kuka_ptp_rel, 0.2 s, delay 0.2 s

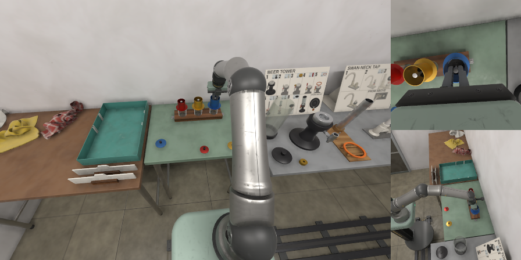R joints 6 49 2 68 -2 49 0, 746 -50 148, 26 -1 -97, -5 -100 0, 12. Torso joints 516. Base. Camera 9 143 724, 64 -6 -76, -9 -100 0

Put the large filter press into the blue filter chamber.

GRIP(26.6)
